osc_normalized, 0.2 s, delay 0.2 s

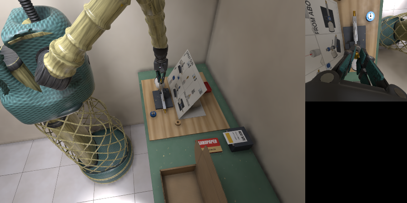R 604 -109 222, -1 0 -100, -86 51 1, 14. Base. Camera 319 -926 1014, 16 63 -76, 95 -32 -6

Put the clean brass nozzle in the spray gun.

[-0.001, -0.002, -0.046, 0.000, 0.000, 0.000, 1.00, 0.000, 0.000, 0.000]
